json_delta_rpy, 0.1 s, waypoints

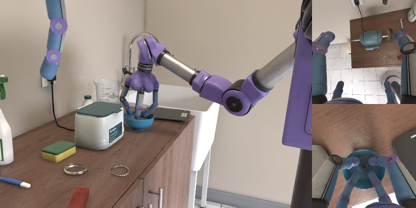R 689 -449 70, 17 -5 -98, -87 -48 -12, 42, tips 0 -31 179, 31 0 179, 0 31 179, -31 0 179. L 471 416 425, 49 18 -85, 64 -74 21, 195, tips 0 110 179, 110 0 179, 0 -110 179, -110 0 179. Camera 95 673 442, 40 -88 -26, -90 -43 5

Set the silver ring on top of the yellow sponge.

{"right": {"position": {"x": -5.9, "y": 3.0, "z": -1.4}, "rotation": {"roll": 2.4, "pitch": 8.3, "yaw": 0.2}, "thumb": {"thumb_x": 0.0, "thumb_y": 0.5, "thumb_z": -0.1}, "index": {"index_x": 0.3, "index_y": 0.0, "index_z": 0.0}, "middle": {"middle_x": -0.1, "middle_y": 0.7, "middle_z": 0.1}, "ring": {"ring_x": -0.6, "ring_y": 0.1, "ring_z": 0.1}}, "left": {"position": {"x": 0.3, "y": 0.0, "z": -0.1}, "rotation": {"roll": -0.1, "pitch": 0.0, "yaw": 0.0}}}
